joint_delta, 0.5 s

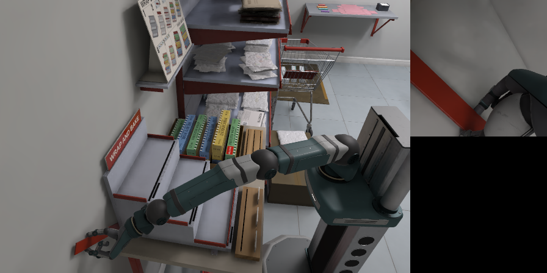R joints -24 76 32 7 -131, 900 335 1057, 100 -6 2, 5 69 -72, 16, tips 16 26 124, 15 69 125, 7 45 63. Torso joints 689. Base. Camera 521 791 1845, 4 -78 -62, -100 -4 -1

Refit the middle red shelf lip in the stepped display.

R492491475507556485t498514496i502485496m500500500 B500500500
